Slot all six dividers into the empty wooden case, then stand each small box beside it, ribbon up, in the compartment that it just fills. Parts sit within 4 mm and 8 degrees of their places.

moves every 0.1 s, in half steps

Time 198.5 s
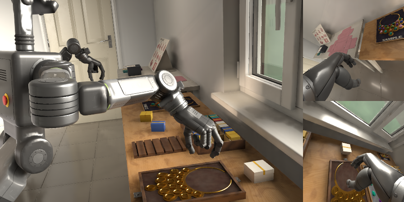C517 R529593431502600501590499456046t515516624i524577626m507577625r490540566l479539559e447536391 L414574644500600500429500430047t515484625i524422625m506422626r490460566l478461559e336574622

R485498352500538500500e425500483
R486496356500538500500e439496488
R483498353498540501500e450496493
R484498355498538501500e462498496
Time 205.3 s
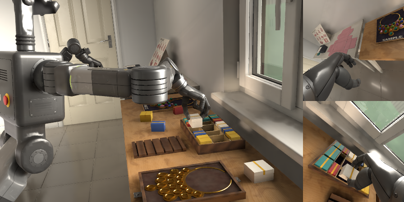C517 R535594511500600499599500512037t515520624i523572625m506572625r490543556l478542551e496540430 L415574645500600500429500430047t515484625i524422625m506422626r490460566l478461559e336574623

R500516503
R498510497
R499506498
R499504498
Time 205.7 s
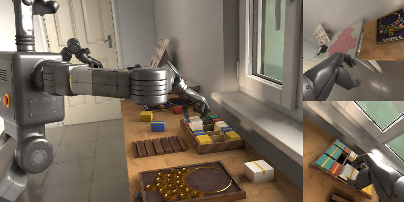C517 R535597512500600500599500513037t515520624i523572625m506572625r490543556l478542551e496541430 L415574644500600500429500430047t515484625i524422625m506422626r490460566l478461559e336574623

hold
hold
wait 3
R496498498
hold
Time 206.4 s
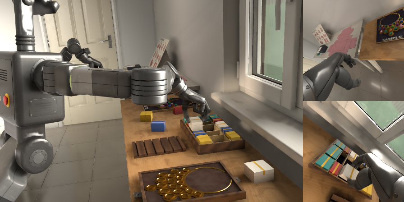C517 R535597512500600500599500513037t515520624i523572625m506572625r490543556l478542551e496541430 L415574644500600500429500430047t515484625i524422625m506422626r490460566l478461559e336574623

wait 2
R499498498
R498500497501498502500
R498502497
R499504498
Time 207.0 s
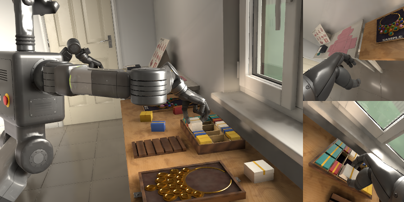C517 R535598511500600500599500514037t515520624i523572625m506572625r490543556l478542551e495541429 L415574644500600500429500430047t515484625i524422625m506422626r490460566l478461559e336574623

R497504500
R497506500
R497506500
R500508500
